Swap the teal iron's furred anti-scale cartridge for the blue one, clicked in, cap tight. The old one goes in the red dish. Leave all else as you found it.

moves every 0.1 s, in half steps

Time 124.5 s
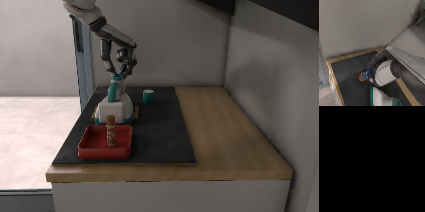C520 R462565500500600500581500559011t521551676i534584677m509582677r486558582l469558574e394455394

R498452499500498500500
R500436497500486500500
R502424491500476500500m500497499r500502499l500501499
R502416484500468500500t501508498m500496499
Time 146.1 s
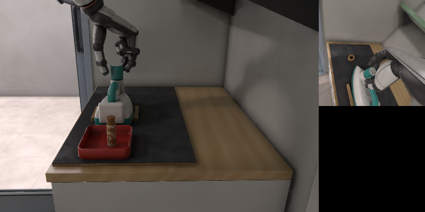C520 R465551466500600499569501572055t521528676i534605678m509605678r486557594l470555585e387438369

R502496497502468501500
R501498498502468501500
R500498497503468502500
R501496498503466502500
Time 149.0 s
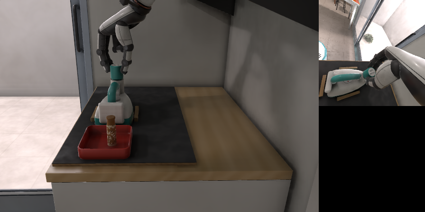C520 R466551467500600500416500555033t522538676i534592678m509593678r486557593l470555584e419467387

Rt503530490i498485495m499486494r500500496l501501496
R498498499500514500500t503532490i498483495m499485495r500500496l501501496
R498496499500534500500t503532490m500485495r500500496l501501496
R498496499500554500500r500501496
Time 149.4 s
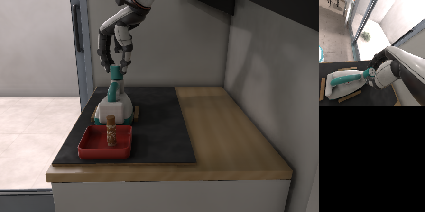C520 R466551466500600499423500564030t521540676i534591678m508591677r486557587l470557579e418464385

R498498499501568498500t503530491i497485496m500487495r500501496l500501497
R498498499501576498500t503528492i497486496m500488496r500501496l500501497
R498498499503580500500t503526492i497487496m500489496r499501496l500501497
R498498499504582498500t503524493i498488496m500490496r499501497l500501497
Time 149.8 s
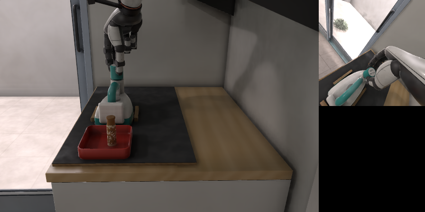C520 R466551467498600499468501595031t521539676i534591678m509591677r486558583l470558575e408450376

R498498499502580497500t503523494i498489497m499491497r499501497
R498498499501572496500t502522494r500502498l500501498
R498498499501562496500
R498498499500554497500r500502499
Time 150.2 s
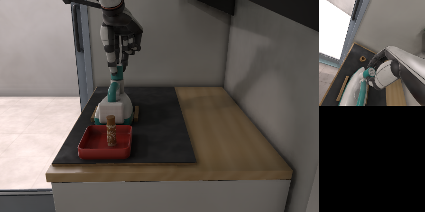C520 R466551466499600500522501598031t521539676i534591678m508591677r486560580l469559572e396442370

R498498499500548497500
R498498499500542497500
R498498499500538497500
R498498499500534497500
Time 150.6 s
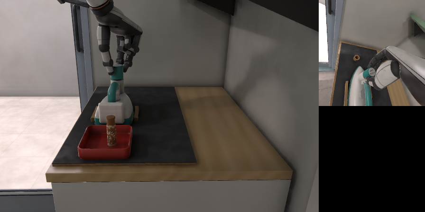C520 R466551466499600500552500585031t521539676i534591678m508591677r486561579l469559572e391439368

R500498497500532497500
R500498497498532499500
R498498499498532499500
R498498499498534499500
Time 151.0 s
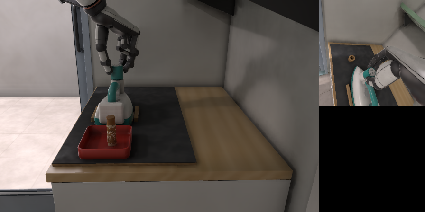C520 R466551467499600500569500572031t521539676i534591678m508591677r486561579l469559572e388438369

R500498497498536499500
R500498497498540499500
R498498499498548499500
R498498499498562499500
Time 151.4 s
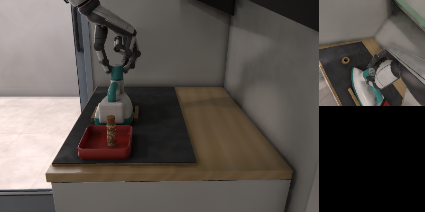C520 R466551467499600501587500549031t521539676i534591678m508591677r486561579l469559572e386439371

R498498499498572499500
R498498499498576499500
R498500499497580500500t503521495m500491497
R498500499497582500500
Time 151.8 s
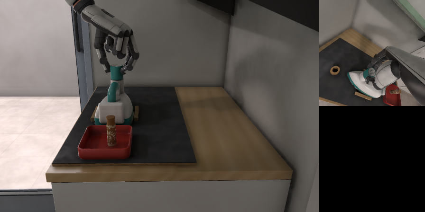C520 R466551467500600501599500489031t521539676i534591678m508591678r486561579l469559572e387444381

R498500499497578500500
R498500499497566500500
R498500499498554503500t502516496i499491498m500493498
R498500499498532503500t501506499i500497499m500497499
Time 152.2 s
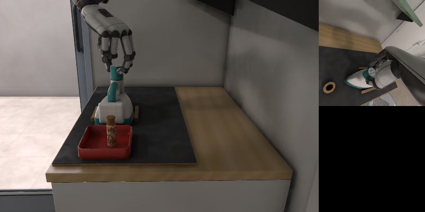C520 R466551467501600501584499446031t521539676i534591678m508591678r486561579l469559572e391453393

Rt500499500i500501500m500501500
Rt500499500
Rt500498500i499502500m500502500
Rt500498500i500502500m500502500
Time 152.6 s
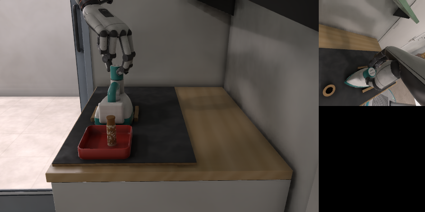C520 R466551467500600500579500439036t521537676i534594678m508594678r486561579l469559572e392455395

Rt500495500i500506500m500505500r500499501l500499501
Rt500491500i500512499m500511500r500500505l501498505
Rt500493500i500510500m500509500r500498505l500498505
Ri500505500r500497509l501498508
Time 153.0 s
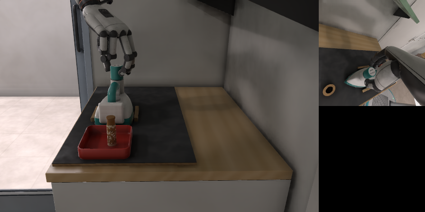C520 R466551467500600500579500439055t521529676i534605678m508604678r486559584l469557577e392455395

Rm501501500r500499506l500499505
Rr500500505l500500504
R500498497500498500500r500500503l501500502
R500498497500480500500r500500503l501500502
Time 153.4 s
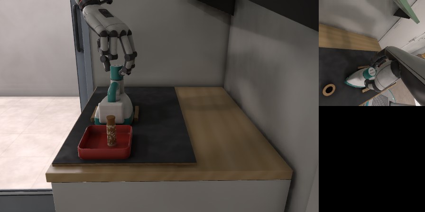C520 R466551467500600500579500439055t521528676i534605678m509604678r486558591l469556582e392455395

R501498498501456498500r500500503l501500502
R501496498501432498500r500500502l500500502
R501494496500414500500r500499501l500499501
R501496496502408501500
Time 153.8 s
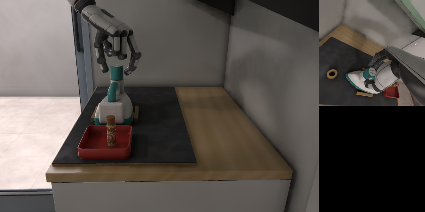C520 R466551466500600498600500490055t521528676i534605678m509604678r486557594l469556584e388446384

R500496497503408500500
R500496497504420498500
R500494497504436498500
R500496497504442501500
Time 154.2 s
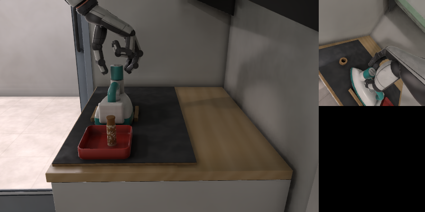C520 R466552467500600499589500545055t521528676i534605678m509604678r486557593l469555584e386440373

R500496497503452502500
R502496497503460500500
R501496498503464500500
R500496497502466501500
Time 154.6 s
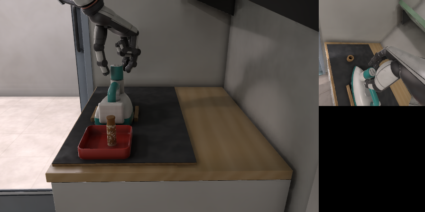C520 R466551467500600499571501570055t521528676i534605678m509604678r486557593l469555584e388439369

R501496496502466501500
R501498498503468500500
R501498498504468501500
R500498497503466502500
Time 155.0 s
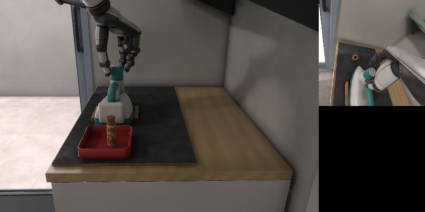C520 R466551466501600499552500585055t521528676i534605678m509604678r486557593l469555584e390439368

R501496498502462501500
R501496498502458501500
R501498498502456501500
R501498498502448501500
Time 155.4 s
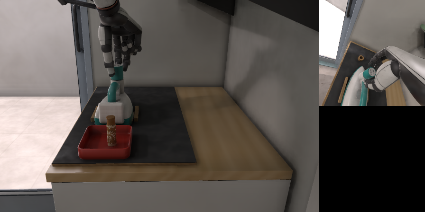C520 R466551466501600499522501597055t521528676i534605678m509604678r486557593l469555584e395441369

R501496498502438501500
R501496498502430501500
R500498497500418503500
R500500497500412503500
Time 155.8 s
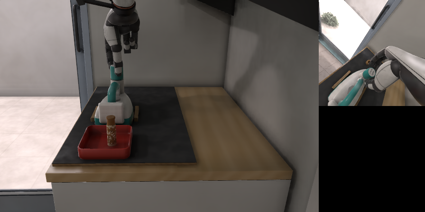C520 R466551466502600500466501594055t521528676i534605678m509604678r486557593l469555584e405448374

R501500498499410504500
R500500497498418503500
R500500497498432503500
R498500499498450503500
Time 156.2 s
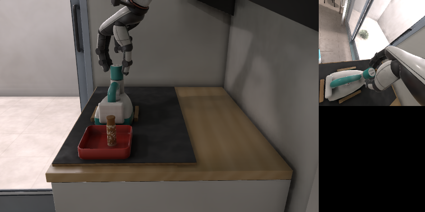C520 R466551467501600501421500561055t521528676i534605678m509604678r486557593l469555584e417462384

R498500499498472503500
hold
R500498497499498502500
hold
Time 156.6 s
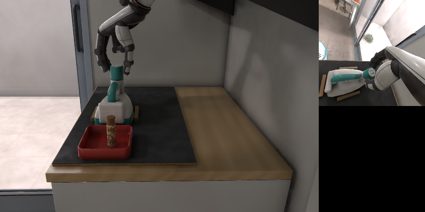C520 R466551466500600500416500554055t521528676i534605678m509604678r486557593l469555584e419467387

hold
hold
Rt501504500i500495500m500496500
R498498499t501509500i500490500m500490500
Rt500512500i500487500m500488500
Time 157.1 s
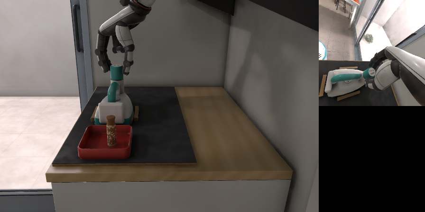C520 R466551466500600500416500554047t521532676i534600678m509600678r486557594l469555584e420467387

Rt500511500i500494500m500495500
Rt500503500i500494500m500495500
Rt501507498i499496499m500495498r500500499
Rt502520494i498489497m499489496r500500496l501501497
Rt503530490i498486495m499486494l501501496
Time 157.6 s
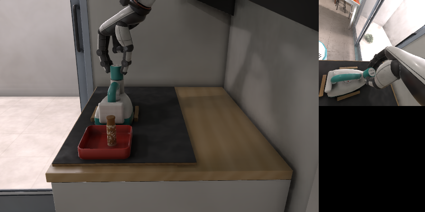C520 R466551466500600500416500554033t522539676i534592678m509593678r486557592l469555583e420467387

R498498499500506500500t502528492i498487496m499487495r500500496
R498498499500522500500t502528492i498486496m499486495r500500496l501501496
R498498499500540500500t502520495i498489498m500489497r500500496
R498498499501558498500t502521494i499489497r500501496l501501497
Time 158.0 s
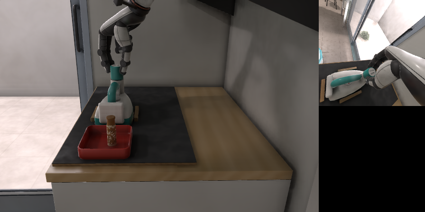C520 R466551466499600499426500567031t521539676i534591678m508592678r486557587l470557578e417463384

R498498499501572498500t502522494m500489496r500501496l500501497
R498498499503578500500r499501496l500501497
R500498497504580498500t502521494i498490497m499490496r499501496l500501497
R498498499502582497500i498491497l500501497
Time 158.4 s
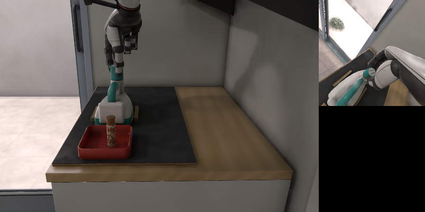C520 R466551466499600499474500596031t521539676i534590678m509592678r486558582l469558574e407449375

R498498499500578497500t502520495r500502498l500501498
R498498499502568497500m500491497
R498498499502558497500t503522494r500502499
R500498497500550497500r499502499
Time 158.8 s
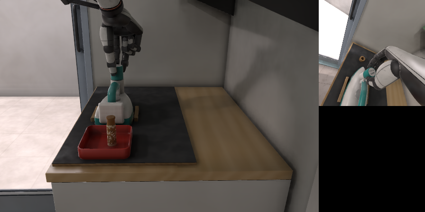C520 R466551466499600500526500597031t521539676i534591678m509592678r486560580l469559573e396441369

R500498497500544497500m500490496
R498498499500540497500
R498498499500536497500
R498498499500532497500
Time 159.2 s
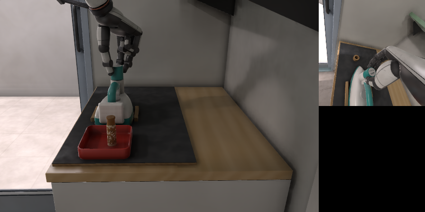C520 R466551466499600500554500584031t521539676i534591678m509592678r485561580l469559572e391439368

R498498499498532499500t502522494i498489497m499489496
R498498499498532499500
R500498497498532499500
R500498497498532499500
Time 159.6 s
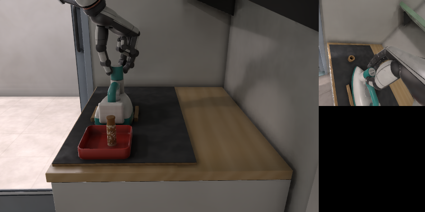C520 R466551467499600501573500568031t521539676i534591678m508592678r485561580l469559572e388438369

R500498497498536499500
R500498497498542499500
R500498497498550499500
R500498497497562498500
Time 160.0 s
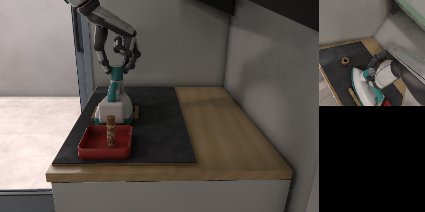C520 R466552467499600501590501543031t521539676i534591678m508592678r485561580l469559572e386439371

R498498499497572498500
R498498499498576499500
R500498497497580500500
R500498497497580500500
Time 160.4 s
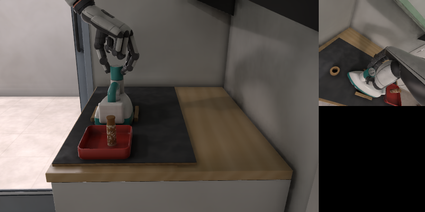C520 R466552467500600501600500495031t521539676i534591678m508592678r485561580l469559572e387444382

R498498499497576500500
R498498499497564500500
R498500499498548503500t502514497i499493498m500493498
R498500499499524502500t500503500i500498500m500498500
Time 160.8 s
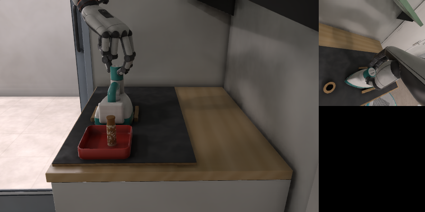C520 R466552467501600501582500443031t521539676i534591678m508592678r485561580l469559572e391453393

Rt500499500i500501500m500501500
R497500498499500502500t500499500i500502500m500501500
Rt500498499i500502499m500502499
Rt500498500i500502500m500502500
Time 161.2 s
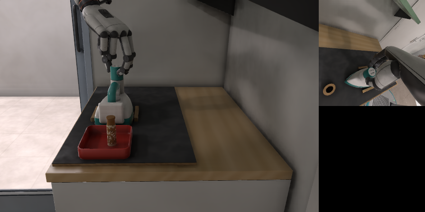C520 R466552467500600500580500441036t521537676i534594678m509594678r485561580l469559572e392454394

Rt500494500i499508500m500507500r500499502l500499502
Rt501492500i499513500m500510500r501495505l500500505
Ri500509500r500497508l500498506
Rr500499505l502496506
